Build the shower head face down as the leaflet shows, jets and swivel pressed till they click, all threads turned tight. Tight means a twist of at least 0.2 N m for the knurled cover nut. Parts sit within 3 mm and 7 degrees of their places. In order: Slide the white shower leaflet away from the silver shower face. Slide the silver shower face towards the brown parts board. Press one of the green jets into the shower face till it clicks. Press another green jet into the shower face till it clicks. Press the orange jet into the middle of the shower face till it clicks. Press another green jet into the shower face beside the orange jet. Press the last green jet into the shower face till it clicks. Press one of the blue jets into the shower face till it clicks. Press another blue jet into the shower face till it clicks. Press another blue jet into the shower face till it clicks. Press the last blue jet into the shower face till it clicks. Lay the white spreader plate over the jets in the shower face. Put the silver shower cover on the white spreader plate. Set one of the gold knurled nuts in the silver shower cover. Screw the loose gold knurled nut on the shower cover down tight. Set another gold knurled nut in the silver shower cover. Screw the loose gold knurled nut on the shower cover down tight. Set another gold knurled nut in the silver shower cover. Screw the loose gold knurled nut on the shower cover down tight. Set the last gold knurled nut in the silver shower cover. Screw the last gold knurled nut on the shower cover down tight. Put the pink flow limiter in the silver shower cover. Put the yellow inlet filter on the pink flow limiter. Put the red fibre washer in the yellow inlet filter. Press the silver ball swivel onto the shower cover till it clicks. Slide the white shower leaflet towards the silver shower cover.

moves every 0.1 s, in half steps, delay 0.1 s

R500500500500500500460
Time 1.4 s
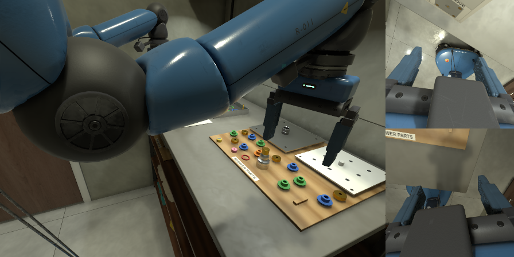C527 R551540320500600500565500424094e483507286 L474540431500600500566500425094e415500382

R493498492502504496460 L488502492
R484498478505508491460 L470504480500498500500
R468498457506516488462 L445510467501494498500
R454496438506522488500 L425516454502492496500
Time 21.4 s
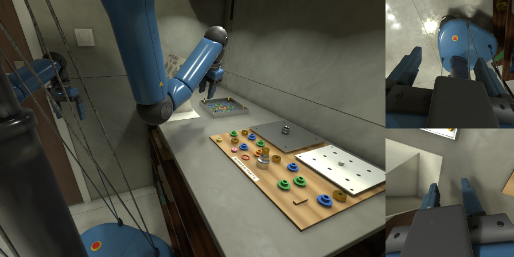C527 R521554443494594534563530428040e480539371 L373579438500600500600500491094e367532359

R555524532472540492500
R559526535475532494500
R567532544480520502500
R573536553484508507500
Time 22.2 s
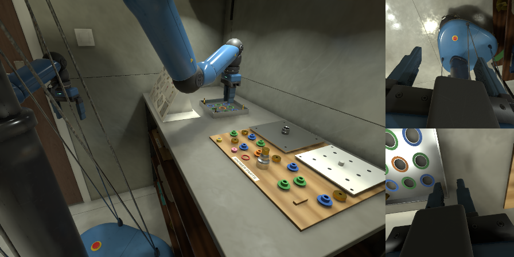C527 R550568463500600500534500406026e502524400 L373579438500600500600500491094e367532359

R519508514
hold
R500500500
R500500500500500500500
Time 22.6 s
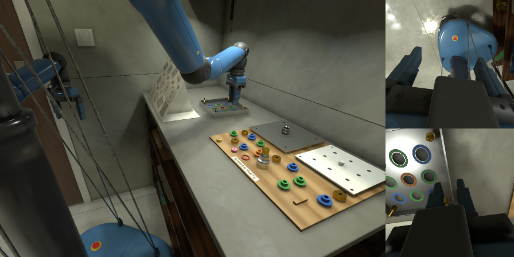C527 R555570467500600500533500406026e506520404 L373579438500600500600500491094e367532359

R500500500
R500502500
R497518501500502500500
R494536501500506500500
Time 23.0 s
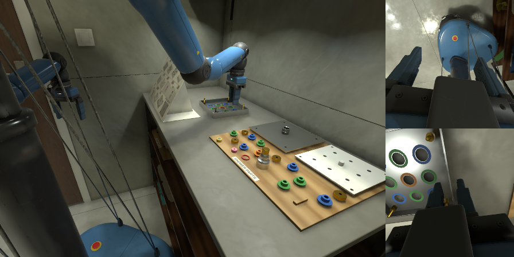C527 R555571467500600500533500406026e506520404 L373579438500600500600500491094e367532359

R496550500
R497554501
R498544499
R500528500
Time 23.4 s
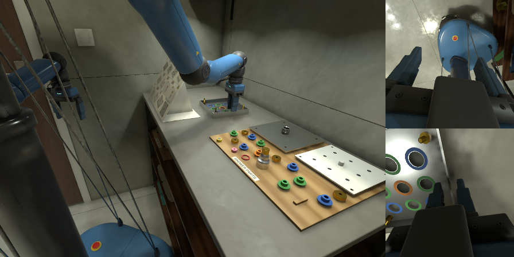C527 R555581467500600500531500405026e506520404 L373579438500600500600500491094e367532359

R500512500
hold
hold
hold
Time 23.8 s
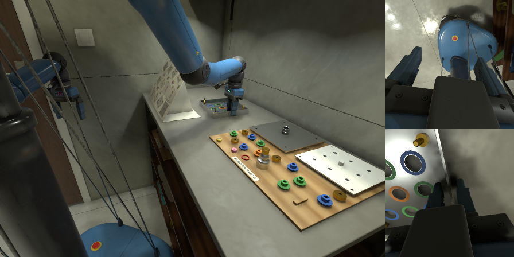C527 R554584467500600500531500405026e506520404 L373579438500600500600500491094e367532359

R498500499500500500474
hold
hold
hold
hold
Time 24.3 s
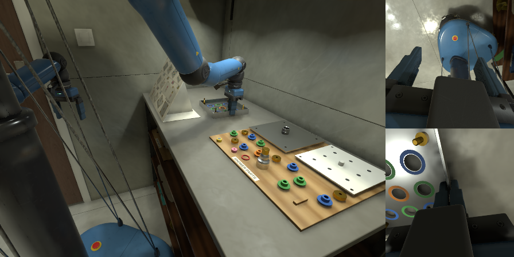C527 R554584467500600500531500405004e506520404 L373579438500600500600500491094e367532359

hold
R502500497
R504500486
R508500469500498500500
R514500447
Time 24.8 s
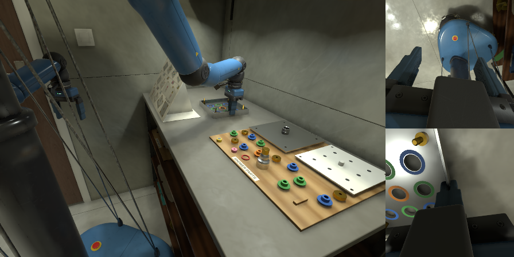C527 R554585466500600500531500405004e505521403 L373580438500600500600500491094e367532359

R518498431499496502500
R520498423
R520496423500498500500
R520496427501496498500
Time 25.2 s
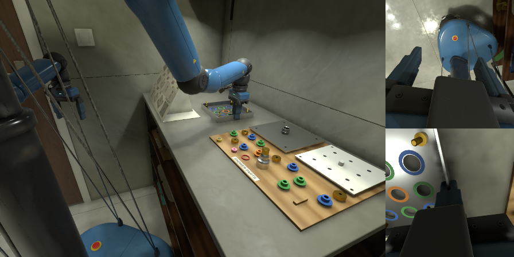C527 R558585451499600500533500406004e503527393 L373579438500600500600500491094e367532359

R519494432501496498500
R517494432500498500500
R517492432500498500500
R515492446500498500500
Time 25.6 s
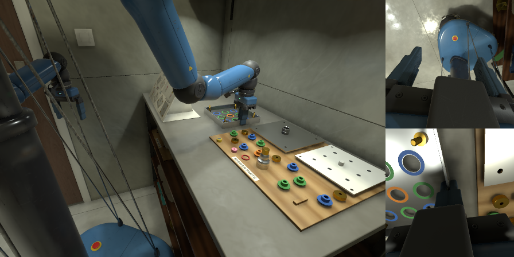C527 R562585439500600500536500407004e502530387 L373580438500600500600500491094e367532359

R511492460500498500500
R505492477
hold
hold
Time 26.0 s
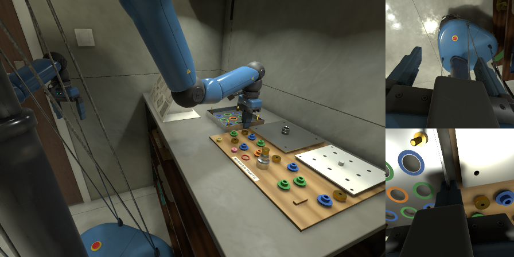C527 R563585432499600500536500407004e501532383 L373579438500600500600500491094e367532359

hold
R501492498501498498512
hold
hold
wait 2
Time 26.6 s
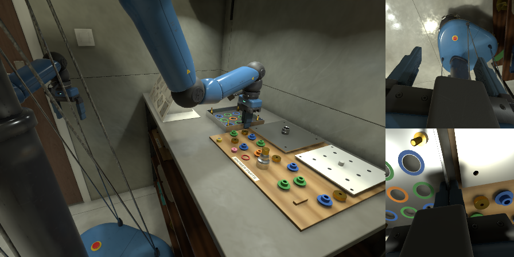C527 R563585432500600500537500407014e501532383 L373579438500600500600500491094e367532359

hold
R502498501500500500500
R502484501
R500468500
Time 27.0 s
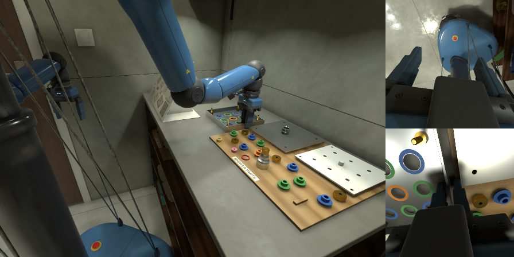C527 R564583432500600500537500407016e501532383 L373579438500600500600500491094e367532359

R500454500
R495448497500500500514
R477454476
R456470453
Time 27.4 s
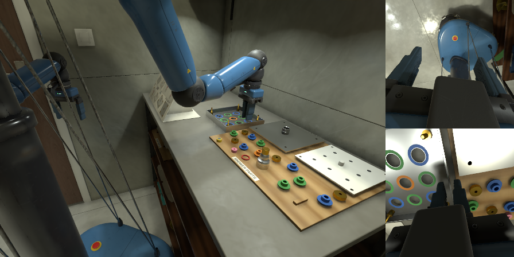C527 R561573430500600500537500407016e500532382 L373579438500600500600500491094e367532359

R442486435501500498500
R438496430502500497500
R448498444502500497500
R465500462
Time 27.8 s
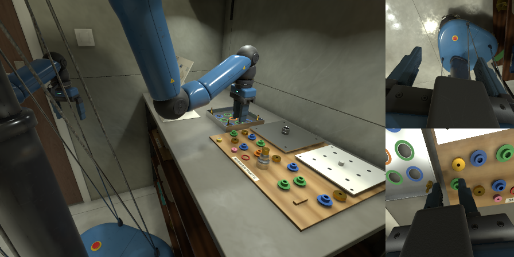C527 R550571417502600502537501407030e490537373 L373579438500600500600500491094e367532359

R481502481501500498500
R496502495
hold
hold
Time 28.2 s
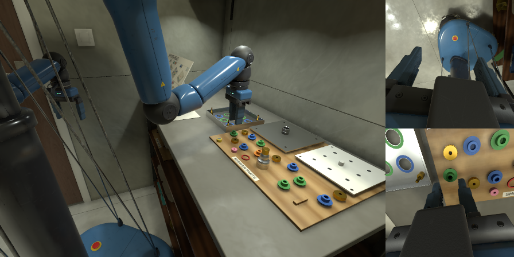C527 R547571414503600503537501407030e484538368 L373579438500600500600500491094e367532359

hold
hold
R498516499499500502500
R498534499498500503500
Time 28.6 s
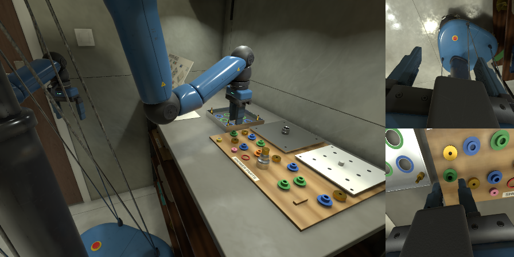C527 R547572414503600502537501407030e484538368 L373579438500600500600500491094e367532359

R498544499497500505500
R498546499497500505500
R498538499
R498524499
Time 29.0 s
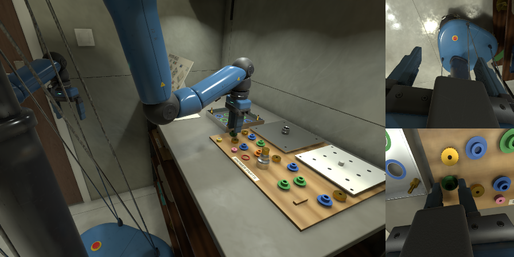C527 R547581414500600500537500407030e483539368 L373579438500600500600500491094e367532359

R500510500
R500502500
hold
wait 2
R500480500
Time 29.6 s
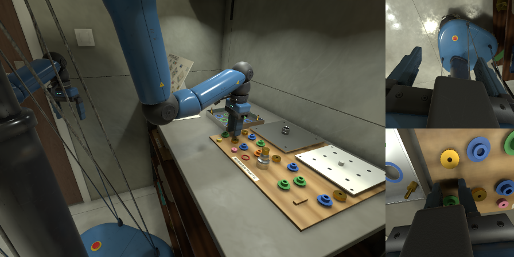C527 R547583414500600500537500407030e483539368 L373579438500600500600500491094e367532359

R496458500
R483444497502500497500
R469444492504500493500
R460464492503500495500
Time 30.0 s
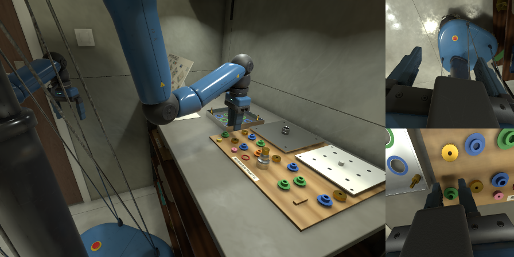C527 R545575413501600501537501407030e482539368 L373579438500600500600500491094e367532359

R461488490502500497500
R478498493
R494500498
hold
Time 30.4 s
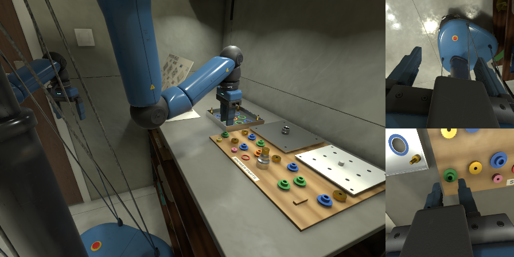C527 R538570411504600503537501407030e476540364 L373579438500600500600500491094e367532359

hold
hold
hold
hold
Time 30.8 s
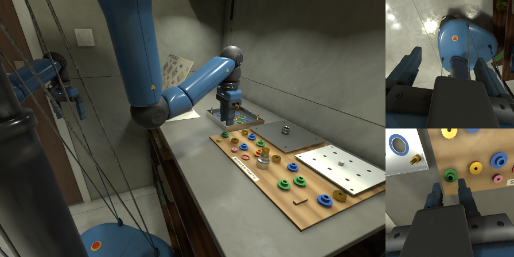C527 R538571412504600503537501407030e476540364 L373579438500600500600500491094e367532359

R499500502
hold
hold
hold
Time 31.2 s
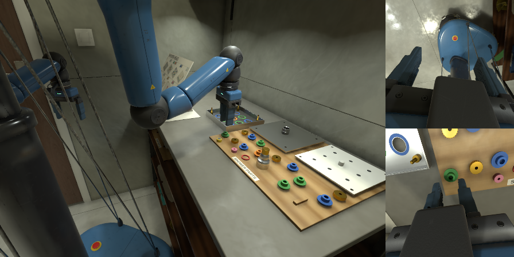C527 R538571412504600503537501407030e476540364 L373579438500600500600500491094e367532359

R498516499499500502500
R499534497497500505500
R499544497497500505500
R499548497497500505500
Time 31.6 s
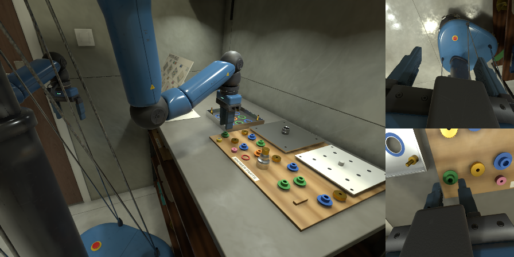C527 R538576411502600501537501407030e476540364 L373579438500600500600500491094e367532359

R498538499
R500524500
hold
R500502500
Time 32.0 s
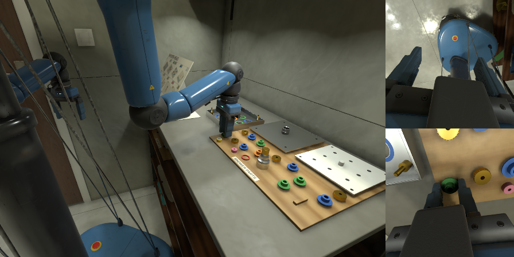C527 R538583411500600500537500407030e476540363 L373579438500600500600500491094e367532359

hold
hold
R500500500500500500470
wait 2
R500498500
hold
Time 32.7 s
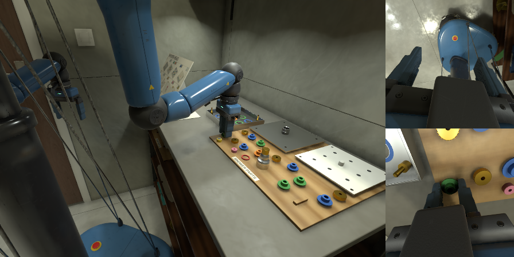C527 R538583411500600500537500407030e476540363 L373579438500600500600500491094e367532359

hold
R500498500
R500488500
R500476500
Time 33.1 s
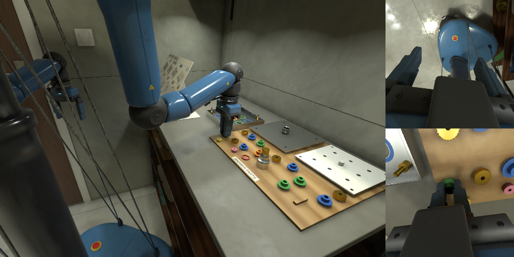C527 R538583411500600500537500407017e476540363 L373579438500600500600500491094e367532359

R500466500
R502462504
R515458526502500497500
R530458550503500495500
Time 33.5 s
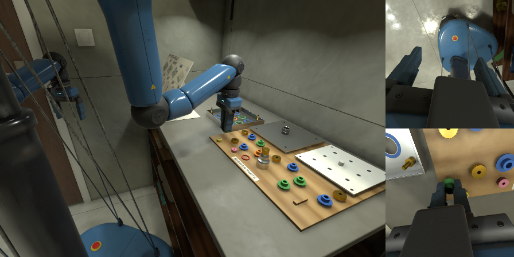C527 R538576412500600500537500407017e477539364 L373579438500600500600500491094e367532359

R540474568501500498500
R549492580498500503500
R551498584497500505500
R550498586
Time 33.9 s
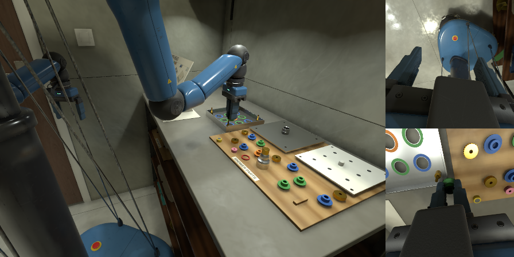C527 R546571426501600501537500407017e489537375 L373579438500600500600500491094e367532359

R552498587
R550498586
R549498583
R547500579
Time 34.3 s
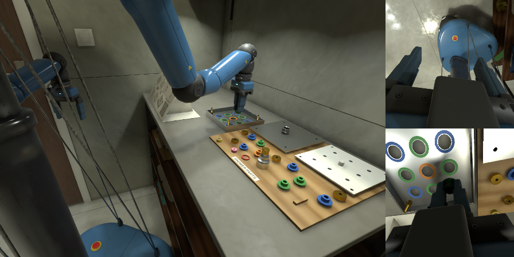C527 R559570447499600499537500407017e505526394 L373579438500600500600500491094e367532359

R537500561
R526498542
R513498520
hold
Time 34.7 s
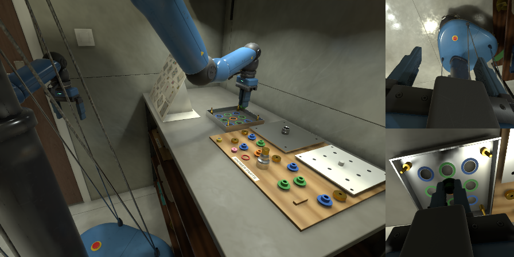C527 R566571459500600500537500407017e511519401 L373579438500600500600500491094e367532359

hold
R498500499
R500504500
R500516500
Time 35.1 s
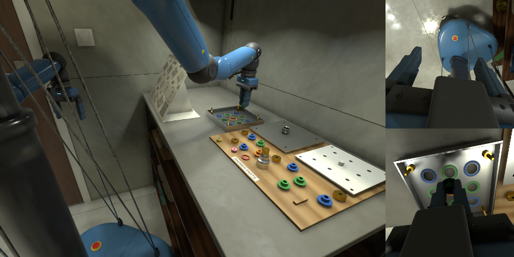C527 R566570460500600500537500407017e511519402 L373579438500600500600500491094e367532359

R500528500
R498540499
R498548499
R500540500
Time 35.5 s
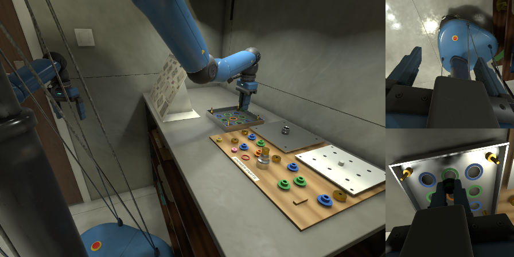C527 R566578459500600500537500407017e511519402 L373579438500600500600500491094e367532359

R500526500
R500518500
R500518500
R500528500
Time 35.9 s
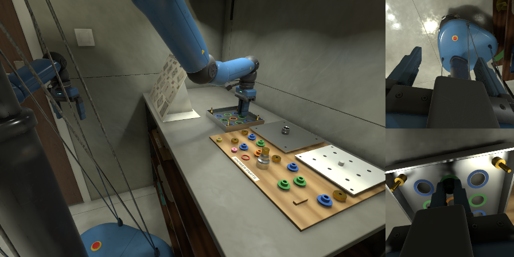C527 R566583460500600500537500407017e511519402 L373579438500600500600500491094e367532359

R500538500
R499542497
R499542497
hold
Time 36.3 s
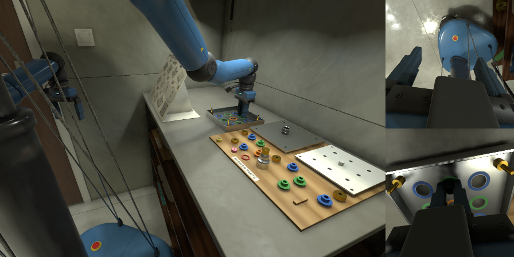C527 R566585459502600501537501407017e512518402 L372579437500600500600500491094e367532359

hold
hold
hold
R500520500
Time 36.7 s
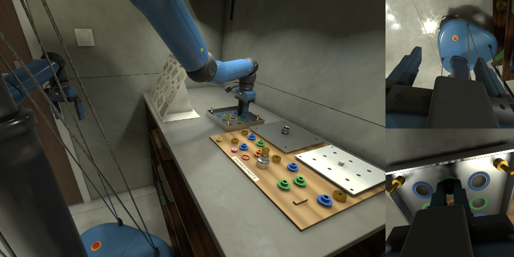C527 R566585459501600501537500407017e512518402 L372580437500600500600500491094e367532359

R500504500498500503510
R500502500
hold
R500500500
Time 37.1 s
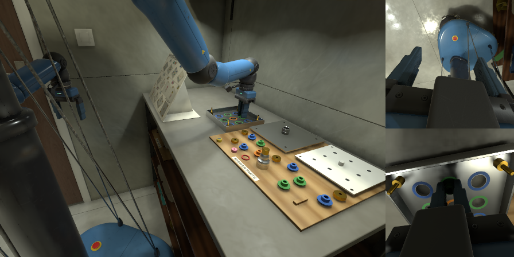C527 R566585459500600499537500407017e511519402 L373579438500600500600500491094e367532359

R497498501
R499484502
R502470501
R500456500
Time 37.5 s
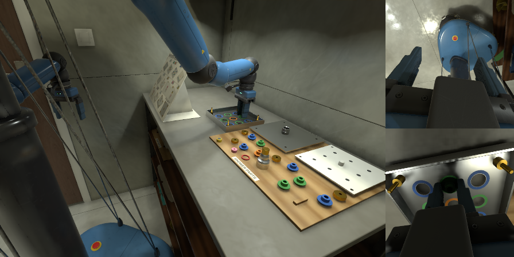C527 R566582460500600500537500407027e511519402 L373579438500600500600500491094e367532359

R499450494500500500503
R499454471
R502464444
R502480421
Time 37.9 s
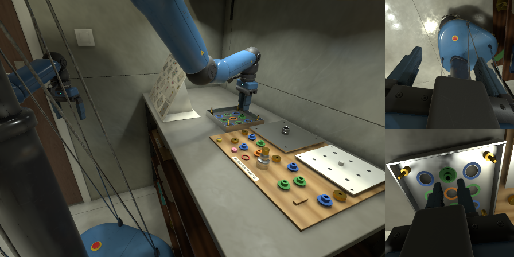C527 R566572455500600500537500407027e510522398 L373579438500600500600500491094e367532359

R503494409
R504502403
R502502402
R501500404
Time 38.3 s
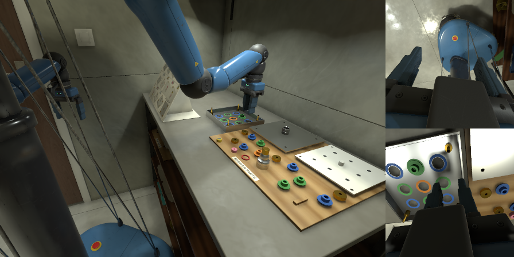C527 R567571435500600500537500407030e505529385 L373579438500600500600500491094e367532359

R500500406
R502500407
R503500405
R502500407
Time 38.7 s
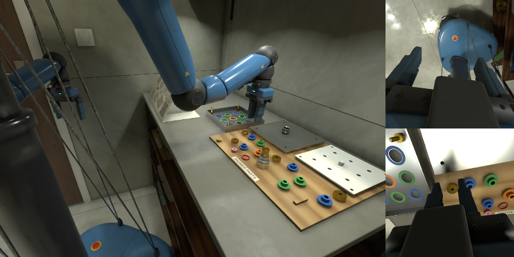C527 R567571417500600500537500407030e501533377 L373579438500600500600500491094e367532359

R500500413
R502500433
R502500456
R499500478
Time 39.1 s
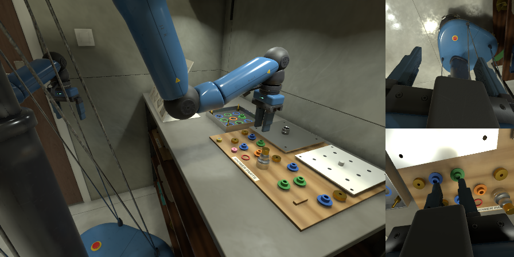C527 R568571397500600500537500407030e496536369 L373579438500600500600500491094e367532359

hold
hold
hold
R501516498
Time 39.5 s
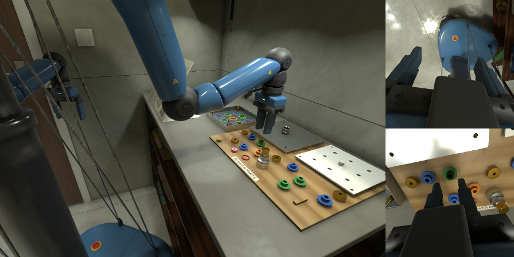C527 R567571395500600500537500407030e496536369 L373579438500600500600500491094e367532359

R501534498
R500546500
R502548501
R500538500
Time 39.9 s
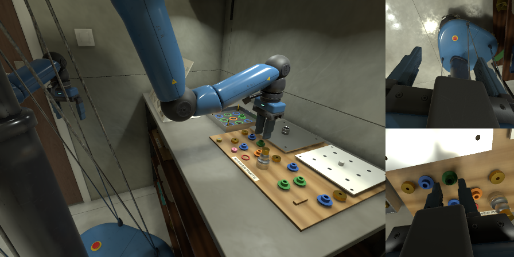C527 R568577395500600500537500407030e495536368 L373579438500600500600500491094e367532359

R500524500
R500512500
R500502500
hold
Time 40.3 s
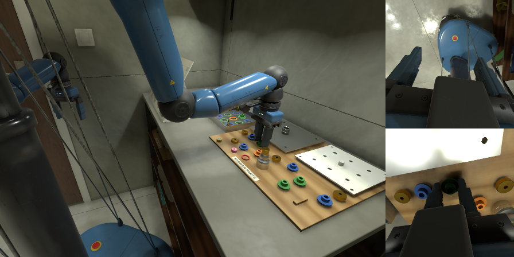C527 R568583395500600500537500407030e494536368 L373579438500600500600500491094e367532359

hold
R500500500500500500470
hold
hold
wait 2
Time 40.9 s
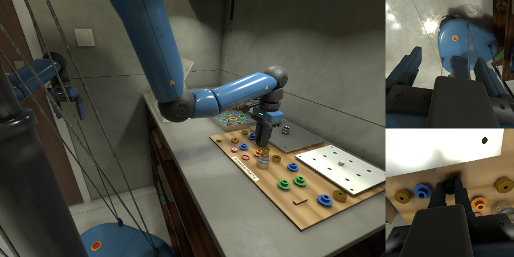C527 R568583395500600500537500407017e494536368 L373579438500600500600500491094e367532359

hold
R500496500
R500486500
R500476500
R500468500
